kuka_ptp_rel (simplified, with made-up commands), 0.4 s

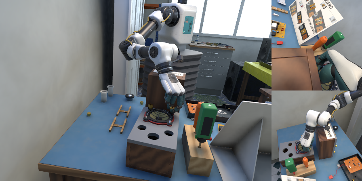R joints 9 56 93 53 -68 6, 466 -522 139, -7 0 -100, 100 -5 -7, 8, tips 13 36 123, 24 60 125, 6 59 124, -10 40 60, -21 40 54. Torso joints 391. Base. Camera 892 -1044 456, -73 58 -36, 60 80 7

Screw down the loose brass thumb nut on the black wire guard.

PTP_REL {A1 -0.26, A2 -0.51, A3 0.55, A4 -2.35, A5 -0.20, A6 3.70}
GRIP(0.0)
SET_thumb({thumb_x -0.1, thumb_y -5.3, thumb_z 2.1})
SET_index({index_x 0.4, index_y 2.6, index_z 1.0})
SET_middle({middle_x -0.8, middle_y 2.1, middle_z 1.0})
SET_ring({ring_x 0.0, ring_y 0.9, ring_z -1.2})
SET_little({little_x -0.9, little_y 0.7, little_z -2.8})
